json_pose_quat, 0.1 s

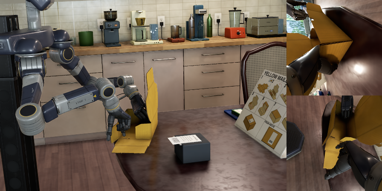R 420 -231 811, -6 -16 -99, 41 90 -17, 72, tips 15 -12 123, 15 106 123, 6 44 74, -10 40 66, -21 39 60. L 529 108 771, 66 10 -74, 3 99 17, 5, tips 13 -38 123, 20 -59 124, 4 -59 124, -12 -58 120, -28 -59 109. Base. Camera 701 -1775 1368, -10 97 -24, 99 9 -4
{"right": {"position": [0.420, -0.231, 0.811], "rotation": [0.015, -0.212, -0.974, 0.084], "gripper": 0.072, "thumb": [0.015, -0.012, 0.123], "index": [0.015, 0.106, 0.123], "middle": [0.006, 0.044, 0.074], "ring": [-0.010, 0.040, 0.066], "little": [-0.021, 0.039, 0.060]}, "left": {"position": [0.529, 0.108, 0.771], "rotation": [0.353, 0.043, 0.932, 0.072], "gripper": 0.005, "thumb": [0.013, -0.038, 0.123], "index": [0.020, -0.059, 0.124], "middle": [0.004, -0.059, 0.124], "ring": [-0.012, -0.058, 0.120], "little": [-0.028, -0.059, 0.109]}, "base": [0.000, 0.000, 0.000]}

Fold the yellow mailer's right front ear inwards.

{"right": {"position": [0.376, -0.247, 0.814], "rotation": [0.000, -0.200, -0.976, 0.089], "gripper": 0.073}, "left": {"position": [0.531, 0.111, 0.762], "rotation": [0.359, 0.042, 0.929, 0.078], "gripper": 0.000, "thumb": [0.017, -0.053, 0.117], "index": [0.020, -0.051, 0.122], "middle": [0.004, -0.057, 0.123], "ring": [-0.013, -0.058, 0.120]}}
